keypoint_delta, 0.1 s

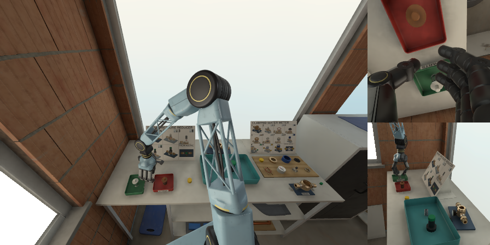R -222 744 497, -1 100 -7, -25 -7 -97, 31, tips 0 -28 176, 30 25 178, 0 26 178, -30 25 178. Camera 857, 0 55 84, 100 0 0

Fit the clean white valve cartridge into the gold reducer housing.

R452496496499500498501501507t500500500i500500500m500500500r500499500
